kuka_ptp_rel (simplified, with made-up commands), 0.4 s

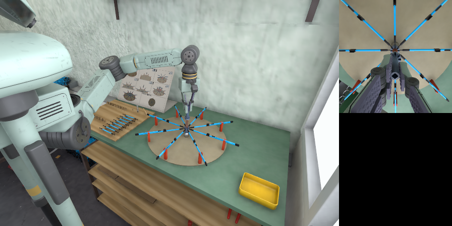R joints -27 107 77 96 72 100 62, 683 -205 173, 0 0 -100, 70 -71 0, 10. Torso joints 595. Base. Camera 25 -530 562, 73 48 -50, 54 -84 -1

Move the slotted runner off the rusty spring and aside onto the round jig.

PTP_REL {A1 0.18, A2 0.88, A3 -0.82, A4 -0.98, A5 -0.84, A6 0.95, A7 0.34}
GRIP(0.0)
